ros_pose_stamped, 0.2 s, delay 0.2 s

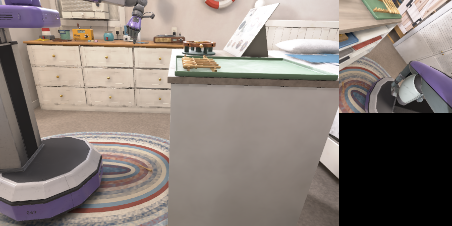R 555 126 924, -21 17 -96, -15 -98 -14, 0, tips 13 44 119, 17 54 120, 7 33 70, -7 29 63, -18 29 63. Base. Camera 582 -1192 1020, 13 91 -39, 99 -13 2
pose: {position: {x: 0.5545, y: 0.1259, z: 0.9235}, orientation: {x: -0.989, y: 0.065, z: 0.110, w: 0.077}}
gripper: {position: 0.0000}
thumb: {thumb_x: 0.0129, thumb_y: 0.0443, thumb_z: 0.1190}
index: {index_x: 0.0173, index_y: 0.0544, index_z: 0.1203}
middle: {middle_x: 0.0069, middle_y: 0.0329, middle_z: 0.0703}
ring: {ring_x: -0.0075, ring_y: 0.0290, ring_z: 0.0633}
little: {little_x: -0.0180, little_y: 0.0290, little_z: 0.0635}
base: {forward: 0.0000, left: 0.0000, turn_left: 0.000}

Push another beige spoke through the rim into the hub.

pose: {position: {x: 0.5541, y: 0.1258, z: 0.9238}, orientation: {x: -0.989, y: 0.065, z: 0.111, w: 0.077}}
gripper: {position: 0.0005}
thumb: {thumb_x: 0.0151, thumb_y: 0.0485, thumb_z: 0.1177}
index: {index_x: 0.0179, index_y: 0.0496, index_z: 0.1187}
middle: {middle_x: 0.0068, middle_y: 0.0323, middle_z: 0.0706}
ring: {ring_x: -0.0078, ring_y: 0.0290, ring_z: 0.0625}
little: {little_x: -0.0171, little_y: 0.0293, little_z: 0.0641}
base: {forward: -0.0589, left: 0.0001, turn_left: 0.000}
